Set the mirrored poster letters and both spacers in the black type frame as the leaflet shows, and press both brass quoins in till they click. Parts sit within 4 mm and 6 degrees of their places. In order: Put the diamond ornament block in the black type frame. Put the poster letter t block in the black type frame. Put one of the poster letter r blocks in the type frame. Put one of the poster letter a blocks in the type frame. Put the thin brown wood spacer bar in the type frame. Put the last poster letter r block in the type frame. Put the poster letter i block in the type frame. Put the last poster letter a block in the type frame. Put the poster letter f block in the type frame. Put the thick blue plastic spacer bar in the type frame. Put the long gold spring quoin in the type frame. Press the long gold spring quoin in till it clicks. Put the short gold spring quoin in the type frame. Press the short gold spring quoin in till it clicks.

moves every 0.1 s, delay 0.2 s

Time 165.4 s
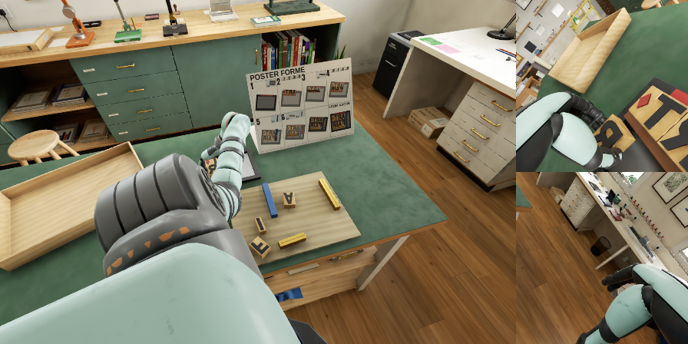C548 R615603228500600500588500547081t513490603i518589604m503590605e580607163 L455657401498600500597502525031t512483605i518439605m504438606e476611332 E561546

L496504500
L497502500
L498500500
L499499499501500500500
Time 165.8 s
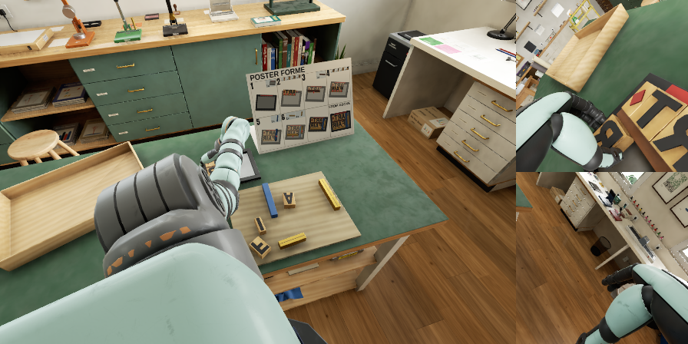C548 R615603228500600500588500547081t513490603i518589604m503590605e580607163 L454661401498600500597502525031t512483605i518439605m504438606e474610333 E561546

hold
L499498499
hold
Lt502491498i500505499m500504499
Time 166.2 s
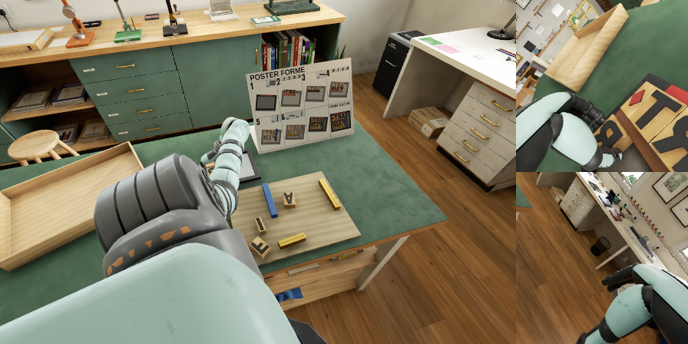C548 R615603228500600500588500547081t513490603i518589604m503590605e580607163 L454661402498600500597502525031t512483605i518439605m504438606e474610333 E561546

Lt501497500i500502500m500501500
L500499499t500501500i500499500m500499500
Lt500501500
Lt500501500i500498500m500498500
Lt500502500i500497500m500497500
Lt500504500i500496500m500495500
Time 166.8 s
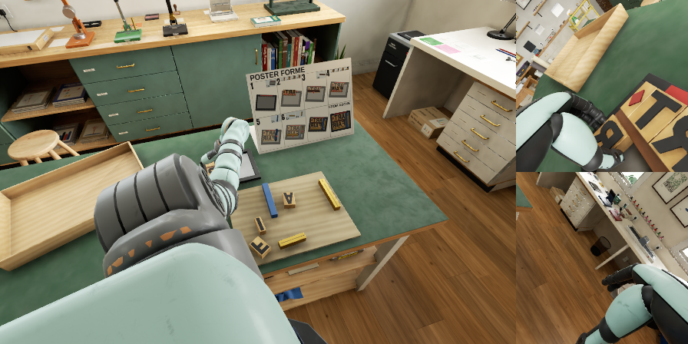C548 R615603228500600500588500547081t513490603i518589604m503590605e580607163 L454661402498600500597502525035t513485605i518437606m504437606e474610333 E561546

L499495499m500495500
L499491499m500495500
L500487498m500499500
L500485498t500500499m500501500
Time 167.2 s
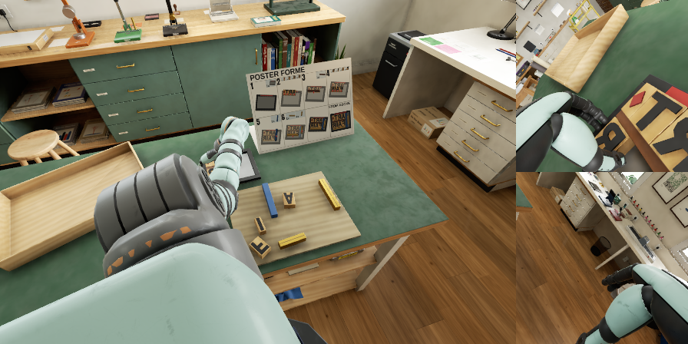C548 R615603228500600500588500547081t513490603i518589604m503590605e580607163 L454660402498600500597502525042t512488605i518434606m504432606e474610333 E561546

L500489499t500499500m500502500
hold
hold
hold
